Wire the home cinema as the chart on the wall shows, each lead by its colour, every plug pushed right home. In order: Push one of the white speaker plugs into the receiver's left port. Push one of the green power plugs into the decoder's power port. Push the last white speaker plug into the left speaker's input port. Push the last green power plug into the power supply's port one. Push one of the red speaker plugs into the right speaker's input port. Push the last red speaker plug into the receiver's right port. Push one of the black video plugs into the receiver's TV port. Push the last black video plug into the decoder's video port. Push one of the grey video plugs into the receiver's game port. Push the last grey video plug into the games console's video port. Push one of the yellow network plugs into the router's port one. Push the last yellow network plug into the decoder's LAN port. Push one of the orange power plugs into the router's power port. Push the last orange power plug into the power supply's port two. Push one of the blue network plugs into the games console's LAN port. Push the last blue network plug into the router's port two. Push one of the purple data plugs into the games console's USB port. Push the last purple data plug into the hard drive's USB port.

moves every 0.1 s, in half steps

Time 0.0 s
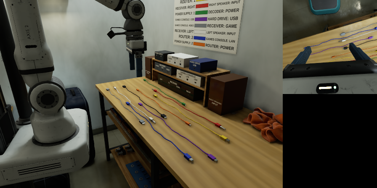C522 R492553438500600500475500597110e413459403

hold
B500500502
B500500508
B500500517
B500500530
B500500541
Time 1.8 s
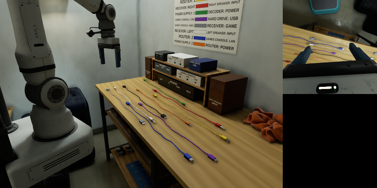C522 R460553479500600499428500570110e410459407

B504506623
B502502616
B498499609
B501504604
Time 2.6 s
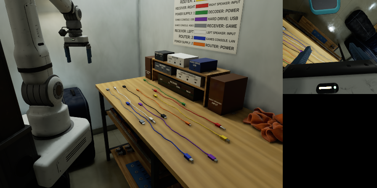C522 R414552497500600500403500525110e406459412

B497502571
B499503567
R500500500 B502506556
B499503544
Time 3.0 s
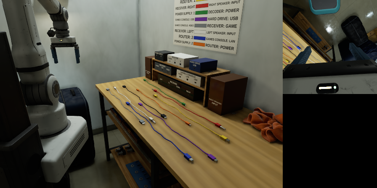C522 R399553500500600499401501511110e404459412

B499503534
R504496496 B499504524
R496502504500502500500
R504500500
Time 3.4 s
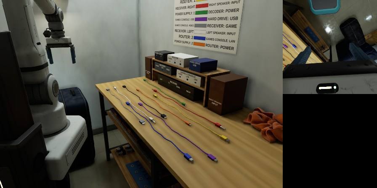C522 R395553499500600500400500506110e404459413

hold
hold
hold
hold
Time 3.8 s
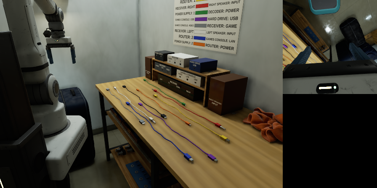C522 R395553499500600500400500506110e404459413

hold
hold
hold
hold
B502500500
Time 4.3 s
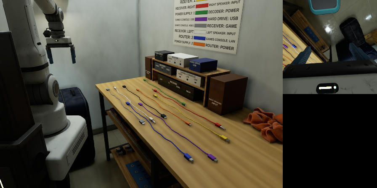C522 R395553499500600500400500506110e404459413

B508500500
B518500499
B528500498
B537499494
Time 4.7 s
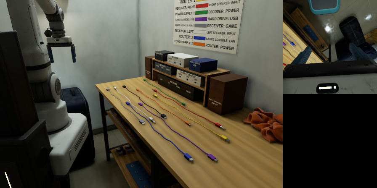C522 R394553505500600500400500504110e404459420

B544498492
B549498492
B550498492
B548497492
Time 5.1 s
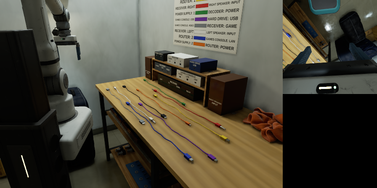C522 R394553522500600500400500504110e404459439

B544497492
B537497493
B527497495
B515497497
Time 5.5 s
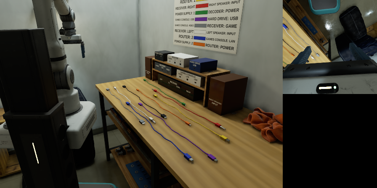C522 R396553540500600500400500505110e405459454

hold
hold
hold
hold
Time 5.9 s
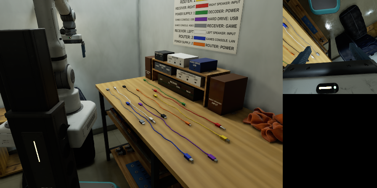C522 R396553541500600500400500506110e405459455

R500504500 B500500500
R500514500e500514500
R500528500e500530500
R500542500e500542500
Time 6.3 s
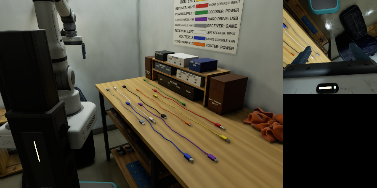C522 R396556542500600500400500506110e405462456

R500552500e499544503
R500554500e500546504
R500548500e500546500
R500544500e500546500
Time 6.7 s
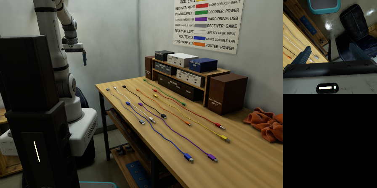C522 R396566541500600500400500506110e405471456

R500542500e500546500
R500544500e500544500
R500542500e500544500
R500544500e500544500
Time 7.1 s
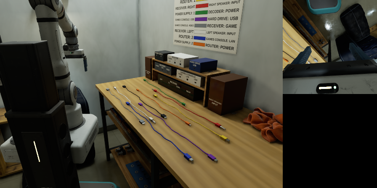C522 R396575541500600500400500506110e405480456

R500542500e499544498
R500534500e500544496
R500518500e502532495
hold
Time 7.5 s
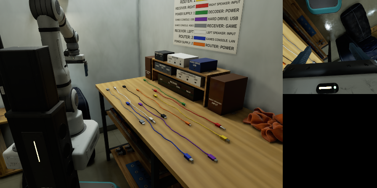C522 R396582541500600500400500506110e405489455

hold
hold
hold
R504500500500502500495
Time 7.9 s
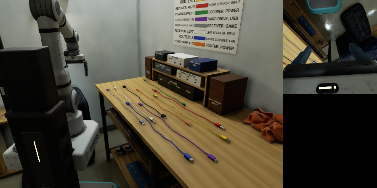C522 R396582542500600500400500506110e405489455

R529494510504508500500
R558488523511516499486
R586482533516526496500
R603480541518532496491
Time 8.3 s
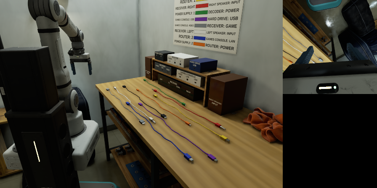C522 R406580545501600506401500516096e405489454

R611478543520534495500
R613476544519534493491
R613474544518534491500
R615474543520534490491
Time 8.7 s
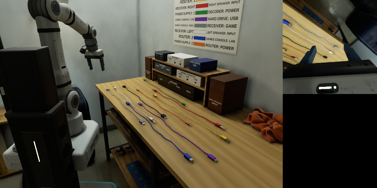C522 R426576553506598517407500536079e404489457

R615476543520534490500
R616476541519534488492
R617476542516534488500
R617474542515534486491
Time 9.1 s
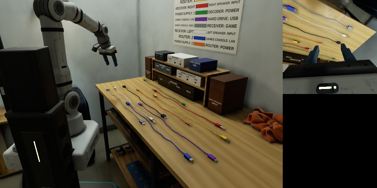C522 R452570562519594527420499559062e407489464

R617474542515534486500
R616474541514534484491
R616474541514534484500
R613474540513532482494
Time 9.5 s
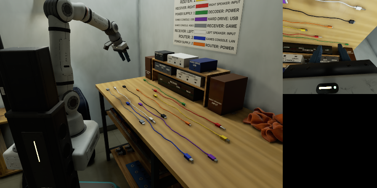C522 R476565570535589529436500577045e413490474

R602478534512530483500
R585482527509524487500
R562484521506518490500
R543488514505512491497
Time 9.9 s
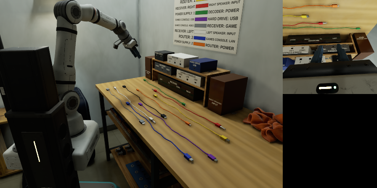C522 R492562576546584528449500586039e418492482

R525494510504508494500
R515496504
hold
R503500501500502500500
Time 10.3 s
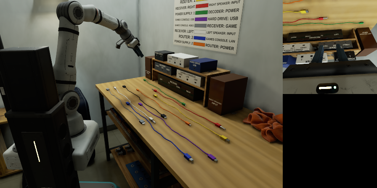C522 R497560577550582527453500588036e420493484

hold
hold
R488510504500490500500
R476522510500478500500
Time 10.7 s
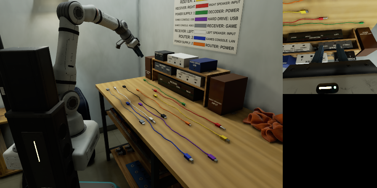C522 R497561578550582528452500588036e420493484

R466532517500468500500
R461538520500464500500
R457540521500462500500
R457540521502460499500
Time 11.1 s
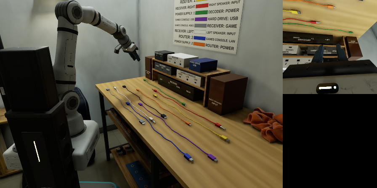C522 R490568581543582537435500576036e419493482

R457540521502460499500
R456540520500460500500
R454542520500460500500
R456542520500460500500
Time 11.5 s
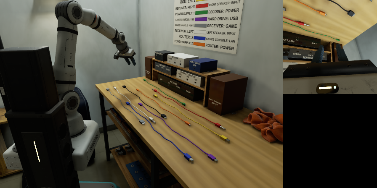C522 R480577586530582549414500552036e419493483

R456540520500460500500
R456540520500460500500
R456542520500460500500
R455542518500460500500
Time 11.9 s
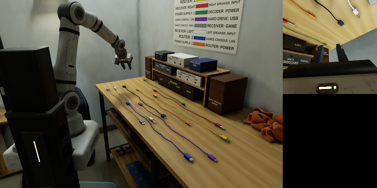C522 R471586590515582555403500526036e420494486

R455540518500460500500
R455540518500460500500
R455542518500460500500
R454542516500460500500
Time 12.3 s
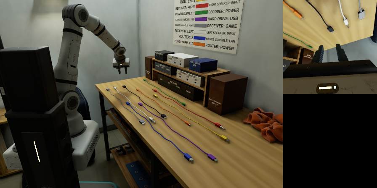C522 R462594594499582557400500498036e423496491

R454540516500460500500
R456540515500460500500
R456542515500460500500
R456540515500460500500
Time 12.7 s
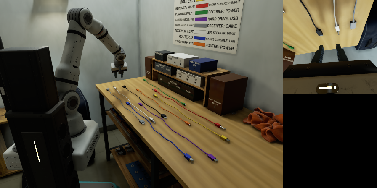C522 R453602597484582555404501471036e426499498

R461536512500466500500
R469528509501472502500
R477520507501480502500
R485514505500484500500
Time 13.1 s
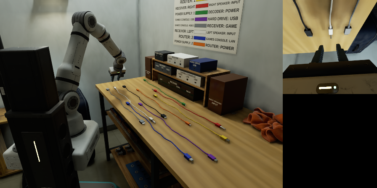C522 R446609599472582551412500452036e428503504

R490508503
R494504501500496500500
R497502499
hold
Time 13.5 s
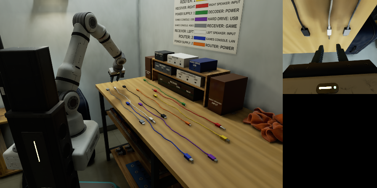C522 R445610599470582549415500448036e429504506

hold
hold
R504534494500510500495
R505566488500518500500
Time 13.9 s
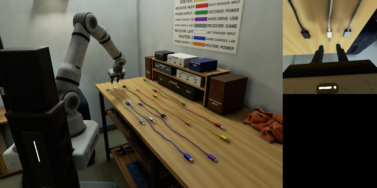C522 R445614598472582550412500452034e429504506

R504568489498516501500
R503544496
R501524497
R500516500
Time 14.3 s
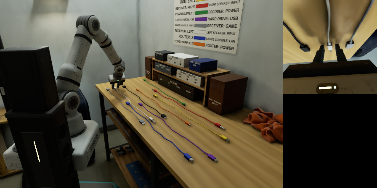C522 R446623598474582551410500456031e431507510

hold
hold
hold
R500498500500500500469
hold
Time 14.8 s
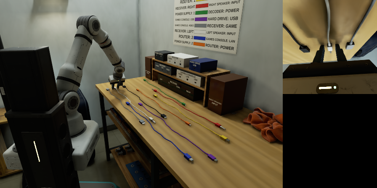C522 R445623598475582551410500456029e431507511

hold
hold
hold
hold
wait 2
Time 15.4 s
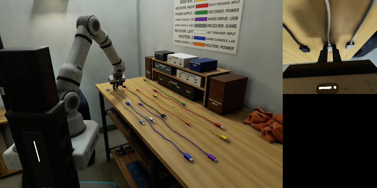C522 R445623598475582551410500456013e431507511

R506476499
R518454500500504500500
R536450500502518499500
R548468503500532500500
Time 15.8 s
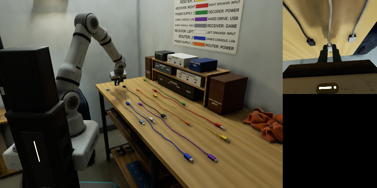C522 R450616598479582554407500463013e430505507

R555484504500540500500
R557490503500542500500
R556492501500542500500
R556492501500542500500
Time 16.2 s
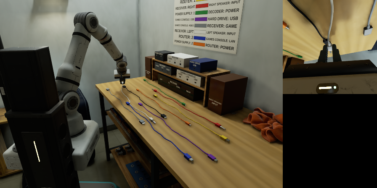C522 R460614598493582557401499488013e430504505

R557494503502542499500
R556494501502542499500
R556494501500542500500
R554492500500540500500
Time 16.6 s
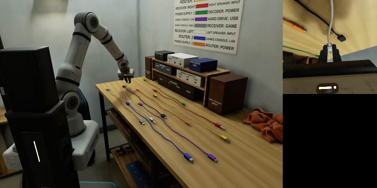C522 R473613599512582557402499521013e431504504

R545494500499534498500
R534496501499526498500
R527496500500522500500
R529496499501522502500
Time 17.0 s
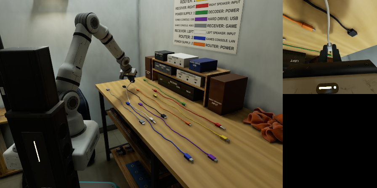C522 R480612599522582553408500539013e431504505

R528496497500522500500
R529498499500522500500
R527498500500522500500
R529496499500522500500
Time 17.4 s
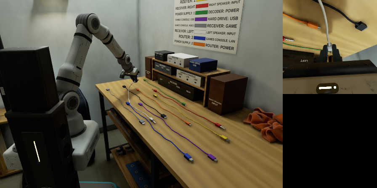C522 R486611599530582549415500552013e432505506

R528496497500520500500
R528496497500520500500
R529496499502522499500
R529496499500524500500
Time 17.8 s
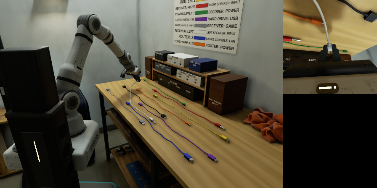C522 R492611598537582544423500564013e433506508

R537496497500530500500
R548494498500536500500
R555496498500540500500
R560498499500540500500
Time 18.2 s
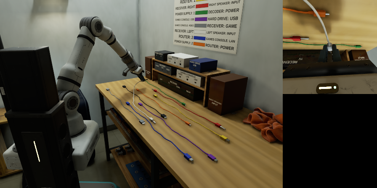C522 R502610598547582534442500581013e435509511

R569510508500536500500
R577524520499528498500
R570534524499516498500
R555530522
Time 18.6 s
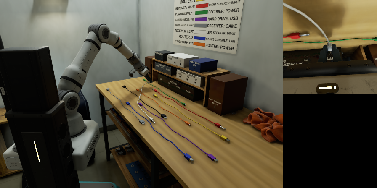C522 R516615601552582525456501590013e442517519

R538518517502500499500
R524510513
R514502506
R508500503
